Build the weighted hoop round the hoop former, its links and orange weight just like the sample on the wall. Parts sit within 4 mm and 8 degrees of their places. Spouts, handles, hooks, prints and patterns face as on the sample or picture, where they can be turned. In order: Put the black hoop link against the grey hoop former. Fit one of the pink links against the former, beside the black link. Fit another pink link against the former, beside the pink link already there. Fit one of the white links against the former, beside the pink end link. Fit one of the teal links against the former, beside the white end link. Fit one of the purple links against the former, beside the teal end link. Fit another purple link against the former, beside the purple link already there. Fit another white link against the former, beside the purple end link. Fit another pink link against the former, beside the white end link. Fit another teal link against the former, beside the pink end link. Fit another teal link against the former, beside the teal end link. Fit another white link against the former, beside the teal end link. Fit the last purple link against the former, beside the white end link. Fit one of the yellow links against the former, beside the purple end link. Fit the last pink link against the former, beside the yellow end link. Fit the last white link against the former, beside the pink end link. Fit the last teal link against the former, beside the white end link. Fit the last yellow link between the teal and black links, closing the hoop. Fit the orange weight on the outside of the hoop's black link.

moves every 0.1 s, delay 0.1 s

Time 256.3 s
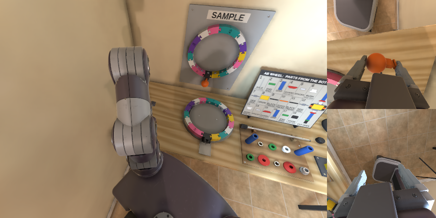C554 R617666219500600500474500403094e597542221 L485668338499600500421499561082e488545316 E540554

L564498494499526498500
L566499491500528498500
L565499489500528498500
L564499486499527499500
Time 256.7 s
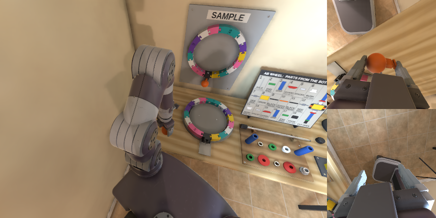C554 R617666219500600500474500403094e596542221 L511667335499600501449499586082e503545313 E540554

L564500483499527499500
L563500481499527498500
L562499479499527498500
L558501477499526498500
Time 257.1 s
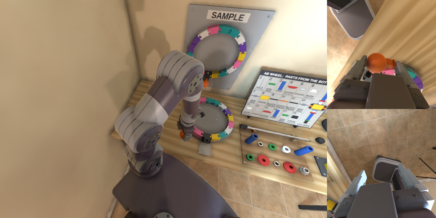C554 R617666219500600500474500403094e596542221 L535668329498600501482499598082e514547310 E540554

L553503477499523499500
L543507480499519499500
L533511484499515499500
L521513488500511499500
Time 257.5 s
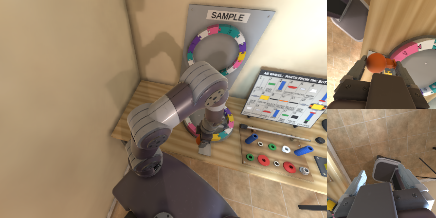C554 R617666219500600500474500403094e596542221 L558670320499600500518500598082e529553305 E540554

L513511493500506499500
L506506496499503499500
hold
hold
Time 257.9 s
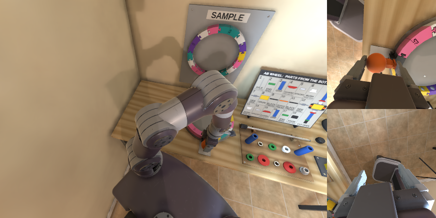C554 R617666219500600500474500403094e596542221 L563674317499600500526500597082e533556305 E540554

hold
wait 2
L498498500
hold
hold
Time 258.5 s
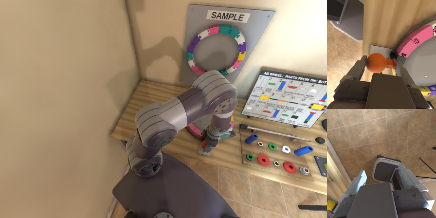C554 R617666219500600500474500403094e596542221 L563674317500600500526500597082e533556305 E540554

hold
L501500498
L504501496500501500500
L504502496
L502502497
